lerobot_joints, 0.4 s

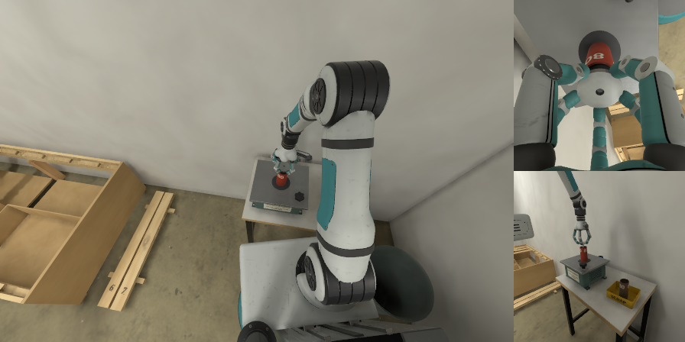R joints 0 35 111 0 35 -93, 556 -3 299, -1 0 -100, -5 100 0, 51, tips 0 -33 146, 33 -10 146, 20 28 146, -20 27 146, -32 -11 146. Torso joints 866. Base. Camera 15 180 1061, 57 -5 -82, -9 -100 0
{"j1.pos": 0.5, "j2.pos": 34.6, "j3.pos": 110.5, "j4.pos": 0.0, "j5.pos": 35.1, "j6.pos": -93.5, "grip.pos": 33, "thumb_x.pos": 0.0, "thumb_y.pos": -32.9, "thumb_z.pos": 146.0, "index_x.pos": 32.5, "index_y.pos": -10.5, "index_z.pos": 146.3, "middle_x.pos": 20.2, "middle_y.pos": 27.9, "middle_z.pos": 146.0, "ring_x.pos": -19.7, "ring_y.pos": 27.5, "ring_z.pos": 146.4, "little_x.pos": -31.8, "little_y.pos": -10.5, "little_z.pos": 146.2, "t1.pos": 865.6, "forward.pos": 0.0, "left.pos": 0.0, "turn_left.pos": 0.0}

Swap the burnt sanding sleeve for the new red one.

{"j1.pos": 0.5, "j2.pos": 35.6, "j3.pos": 110.4, "j4.pos": 0.0, "j5.pos": 34.2, "j6.pos": -93.5, "grip.pos": 23, "thumb_x.pos": 0.0, "thumb_y.pos": -22.9, "thumb_z.pos": 142.3, "index_x.pos": 18.5, "index_y.pos": -4.7, "index_z.pos": 140.3, "middle_x.pos": 13.0, "middle_y.pos": 16.0, "middle_z.pos": 141.0, "ring_x.pos": -11.5, "ring_y.pos": 13.7, "ring_z.pos": 140.4, "little_x.pos": -17.7, "little_y.pos": -4.8, "little_z.pos": 140.2, "t1.pos": 865.6, "forward.pos": 0.0, "left.pos": 0.0, "turn_left.pos": 0.0}
